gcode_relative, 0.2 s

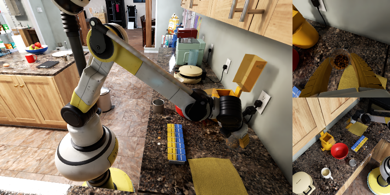R 736 -21 123, 46 32 -83, 57 -82 1, 55. Camera 400 -488 627, -10 83 -55, 99 11 -1

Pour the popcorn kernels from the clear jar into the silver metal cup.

G91 G1 X-40.8 Y15.3 Z11.4 A0.3 B0.0 C7.9 S45.4
